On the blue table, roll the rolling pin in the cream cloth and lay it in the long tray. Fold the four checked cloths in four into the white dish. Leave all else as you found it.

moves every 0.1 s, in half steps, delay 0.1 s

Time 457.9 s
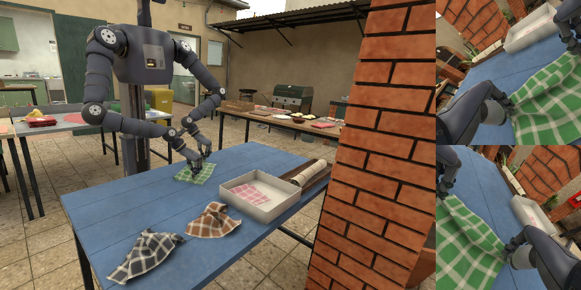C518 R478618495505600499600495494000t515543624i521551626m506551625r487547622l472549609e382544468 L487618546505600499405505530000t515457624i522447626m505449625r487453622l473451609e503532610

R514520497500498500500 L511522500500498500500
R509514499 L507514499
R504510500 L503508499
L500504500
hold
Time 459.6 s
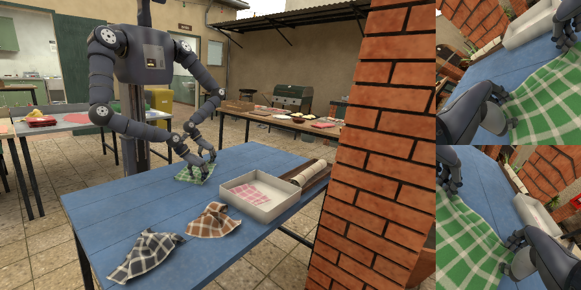C518 R481623494505600499600495495037t515521624i521573625m504572625r487572622l472573609e385544469 L489623546505600499404505529037t515479624i521428625m504428625r487428622l472427609e502533609

Rt500501500i500499500r500501500
hold
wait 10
R503494499t500504500i500496500m500496500r500495500l500496500 L503494499t500495500i500505500m500505500r500505500l500504500
R503486499 L504486500t500490498i500506499m500503499r500506500l500506500
R504474500i500496500m500496500 L504474500t500498500i500504500m500503500r500503500l500501500
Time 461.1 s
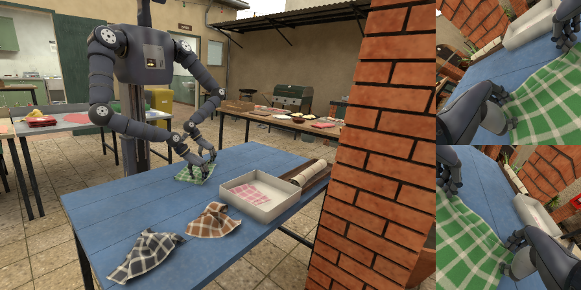C518 R481621494505600499600495495029t515525624i521568625m504569625r487568622l473571609e385544469 L490620546505600499404505529026t515472623i521433625m504431625r487432622l473430610e502532610

R505466498t500503500i500499500m500500501 L504466500t500493499i500505499m500503500r500505500l500506500e516484504
R503464499t501512497i500495499m500498499l500499500 L502466501t501483495i500510497m500505498e516484504
R495468502t500502500i500499500m500499500 L497470501500502500500t500499500i500502500m500501500r500502500l500504499e510488507
R478478506500504500500t501508498i500495499m500496499 L484478506500504500500t499508502i500495501r500497500l500497499e503494508
R459488509502506501500t500498501i500501500m500500501 L472486514500506500500l500496500e498500510
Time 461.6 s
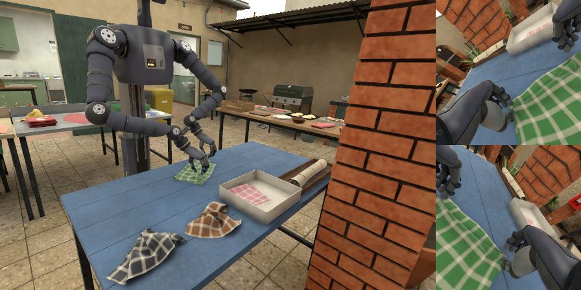C518 R480613495505600499600495494019t516531623i521565625m504566625r487568622l473570609e383542466 L489613546505600499405505530019t515468623i521436625m504433625r487435622l473433609e505529612

R444492513503506499500t499495502i500502501e451500497 L459492520500506500500e493506510
R436494512501508498500t499493502e444500500 L451496523500506500500e489508511
R440498514500508500500 L455500520500506500500e488510508
R444502513500508500500 L460502518498506499500e487512505
R449508513501506498500 L462508519e485514505
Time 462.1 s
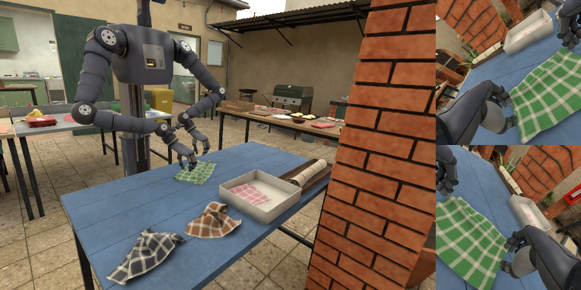C518 R463612499506600499599494486025t515526624i521567625m504567625r487568622l473570609e368543467 L477612552506600498407506536026t515474624i521433625m504433625r487432622l473430609e502531614

R451514512501506498500 L466512518498504499500e484516502
R459514511500506500500 L471514516e485514500
R466514507500504500500 L478514510501502498500
R479510504500504500500 L484510506
R488508503 L491506505
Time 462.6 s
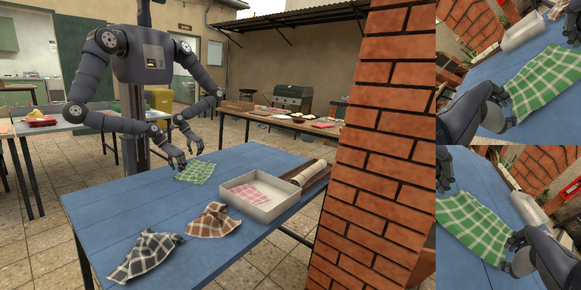C518 R454615501507600499598493482025t515526624i521567625m504567625r487568622l473570609e359543470 L470615555507600498408507538026t515474624i521433625m504433625r487432622l473430609e499535614

hold
L500502500
R500500500
hold
Rt500498500i500502500m500502500r500502500l500502500 Lt500501500i500499500m500498500r500498500l500498500
R500502500 L500502500
R500504500t500499500r500501500 L500504500
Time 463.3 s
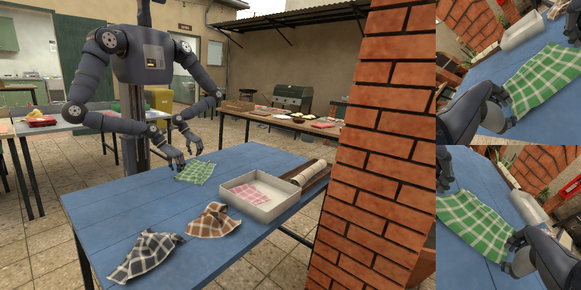C518 R453616501506600499598493482028t515525624i521568625m504568625r487569622l473571609e358543471 L470616556507600498408507538028t514474624i521432625m504432625r487431622l473429609e498535614

R499508502 L500508500
R499512502499502497500 L500512500
R502516501 L500516500
R502518501500502500500 L498518499
R502520501500504500500 L500520500
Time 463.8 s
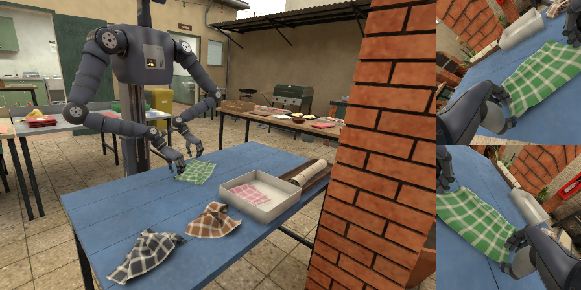C518 R454619501507600499598493481029t515525624i521569626m504569626r487569622l472572609e358545473 L470620556507600498408507538028t514475624i521432625m504431625r487431622l473428609e497536614

R500520500 L501520498
R499518502500502500500 L501518498497498501500
R500514500 L498512499
R502508501 L500508500500500500500
R502504501 L500506500
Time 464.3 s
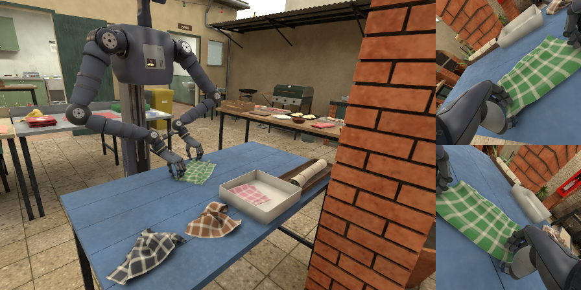C518 R454624502507600498597493479029t515525624i521569626m504569626r487569622l472572609e359546476 L470624555506600497407507537028t514475624i521432625m504431625r487431622l473428609e495538613

hold
R500500500 L500500500
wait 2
R500504500 L500502500
R500508500 L500506500
R500510500 L500508500
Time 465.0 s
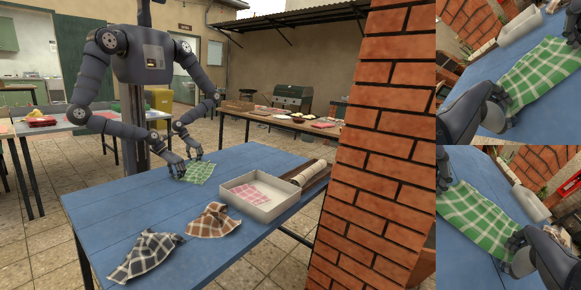C518 R454625502507600499597492479029t515525624i521569626m504569626r487569622l472572609e359547476 L470625555506600497407507537028t514475624i521432625m504431625r487431622l473428609e495538613

R500510500 L500510500
L500510500t501501500
Rt501500500 L502508501
R501506498 L504504500
Rt502499500 Lt502503501
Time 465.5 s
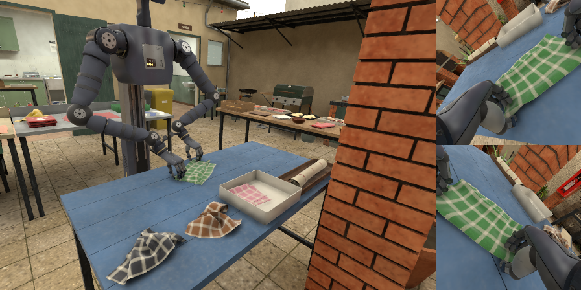C518 R454625502507600499597493479029t514525624i521569626m504569626r487569622l472572609e359547477 L470625555506600497407506537028t514474624i521432625m504431625r487431622l473428609e495538613

Lt502503501
hold
L500504500
Rt502500501
Lt502503501
hold
Lt503503501
R499506497t501505500i500495500m500495500r500495500l500495500 Lt501497500i500504500m500505500r500505500l500505500
R499504497500502500500t501506500 Lt501496500
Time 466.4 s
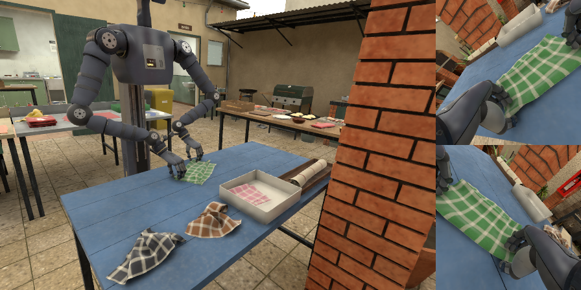C518 R454625502507600499597493479027t515525625i521568626m504568626r487568622l472570609e359547476 L470625555506600497407507537027t514474624i521432625m504432625r487432622l473429609e495538613

Ri500494500m500494500r500494500l500495500 Li500504500m500505500r500506500l500505500
Rt500506500i500494500m500494500r500494500l500495500 Lt501496500i500504500m500505500r500506500l500505500
Rt500505500i500494500m500494500r500494500l500494500 Lt501496500i500504500m500505500r500506500l500505500
R501506498t500506500i500494500m500494500r500494500l500494500 Lt501495500i500504500m500505500r500506500l500506500
Rt500507500i500494500m500494500r500494500l500494500 L504502500t501494500i500505500m500505500r500506500l500506500
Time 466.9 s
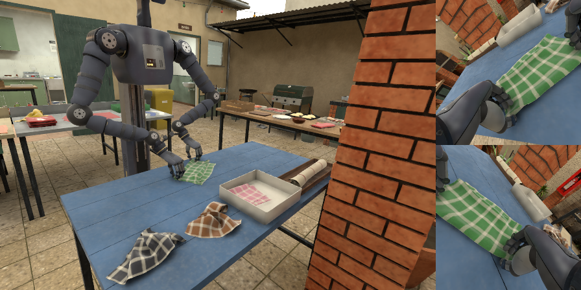C518 R454625502507600499597493478012t515531625i521558626m504558626r487558622l472561609e359547477 L470625555506600497407506537017t514472625i521439625m504440625r487442622l473438609e495538613

Rt500508499i500494499m500494499r500494500l500494500 L504504500t501494500i500505500m500505500r500506500l500506500
Rt501510499i500493499m500493499r500494500l500494500 Lt500494500i500505500m500506500r501506500l500506500
Rt501510498m500493499r500494500l500494500 Lt500494500i500505500m500506500r501506500l500506500
R501506498t500510499i500496500r500494499l501494500 Lt501492499i500506500m500507499r500506500l500506500
Rt500506499i500495499m500498499 Lt501496499i500506499m500502499l500505500
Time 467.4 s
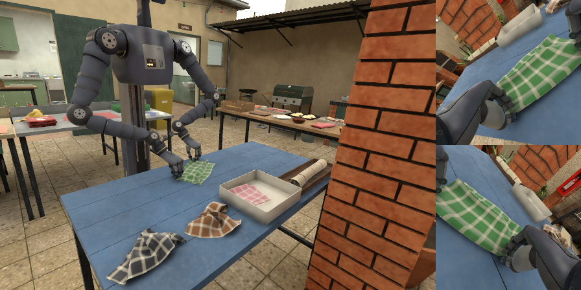C518 R454625502507600499597492478001t516535626i521551626m504552626r487549622l472552610e359547477 L470625555506600497407507537007t515467626i521446626m503446627r488451622l472448610e495538613

Rt501521493i499492497m501494497 Li500507499
Rt503536484i498484493m501489495 L499504502t499488497i500505498m501505498
Rt504545475i497478489m501486493 L499504502t501473490i499512494m501509496
Ri498477488 Lt503462481i498518491m501512494
Lt504460478i498522489m501513493
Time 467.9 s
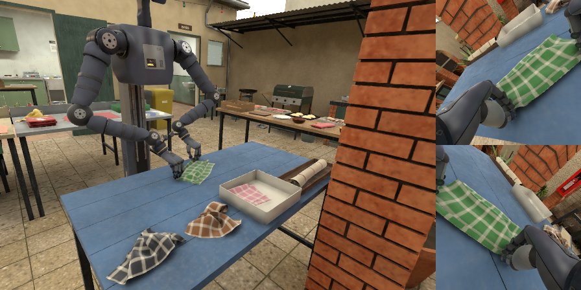C518 R454625502508600499597492478000t517539625i521551626m505550625r487547621l473549610e359547477 L470625555506600497407507537000t517463625i521448625m504447626r487453622l473451610e495538613

L499506502
Rt504542476
hold
R497508497 L501504503
hold
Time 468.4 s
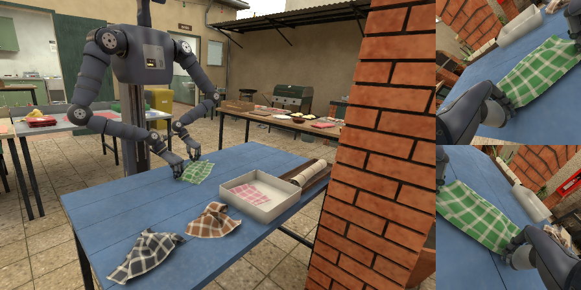C518 R454625502508600499597492478000t517540625i521552626m506550625r487547621l473549610e359547477 L470625555506600497407507537000t516462624i520447626m504448626r487453622l473451610e494538613

hold
hold
L501506503
hold
hold
L501504503
hold
R497508497
L501506503
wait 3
R497504497 L501500503
R497498497 L501496503
R497488497 L502488501i498524488
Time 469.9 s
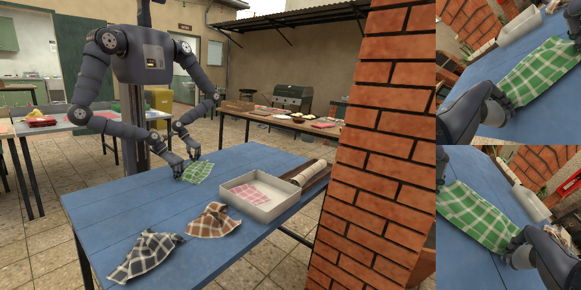C518 R454625502508600499597492478000t518540625i521552626m506550625r487547621l473549610e359547477 L470624555506600497407507537000t516461624i520447626m504448626r487453622l473451610e495538613

R499478497 L502476501
R503466499 L503466499
R507458499 L506460496
R512456497499500502500 L510458496501500503500e522480505
R518458494501500503500 L518460494e524476504
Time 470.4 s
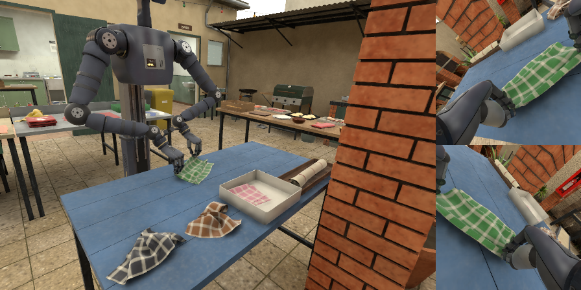C518 R456615501507600498597493478000t518542625i521554627m506550625r487547621l473549610e359545474 L471615554505600497407506537000t517461624i522447626m504448625r487453622l473451610e498535615

R522460494501498503500 L523460492501500503500e523476508
R525462493501500503500 L525460493501500503500e524476510
R525462493501500503500 L526460494501500503500e524474510
R527460492501500503500 L526460494e522474509
R527460492 L525462493501500503500e520474509
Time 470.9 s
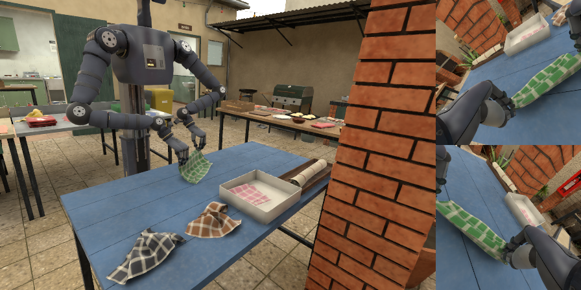C518 R463603499504600500597496478000t519543624i521556627m506550625r487547621l473549610e365544469 L479603552503600498407503537000t517461624i522447626m504448625r487453622l473451610e505528618

R525462493499500502500 L525462491e518474508
R525462493 L527462492e518474508
R527462492501500503500 L526462494499500502500
R527462492 L527462492501500503500
R529462493 L527464492
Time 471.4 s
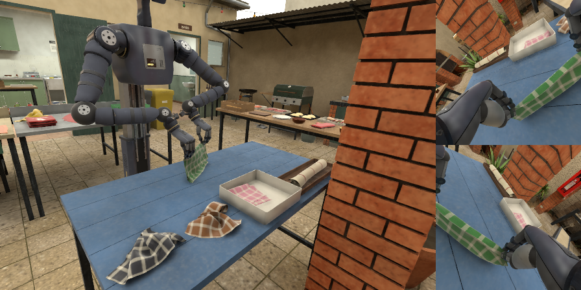C518 R470593497502600500598498478000t519544624i521556627m506550625r487547621l473549610e372543466 L486592550501600499407501537000t517461624i522447626m504448625r487453622l473451610e510520620

R530464491499500502500 L529466493
R530464491501500503500 L530466491499500502500
R530466491e536490487 L532468492
R531470489 L533468490
R533472488 L533472490502500501500
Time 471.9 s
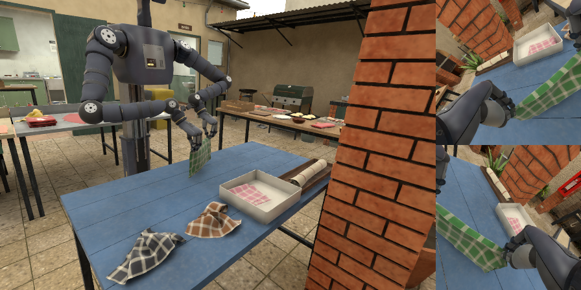C518 R479583494501600501598499478000t520544624i521556627m506550625r487547621l473549610e381541463 L495583547500600499407500537000t517461624i522447626m504448625r487453622l473451610e513513623

R533474488499500502500 L533474488e515474500
R535474489 L534474486500500500500e515474500
R537474485500500500500 L537476485e512476503
R539476484 L539478486e510478502
R537480485t501536478 L539478486
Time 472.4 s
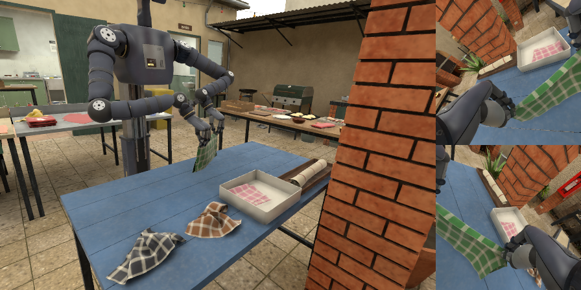C518 R488577491500600500598500478000t520545624i521557627m506549625r487547621l473549610e391538462 L504577544500600499407500537000t517461624i522447626m504448625r487453622l473451610e517507623

R531484487 L534482486
R526486489 L526488489
R517492492 L516492494
R510494496i497470486 L510494496
hold
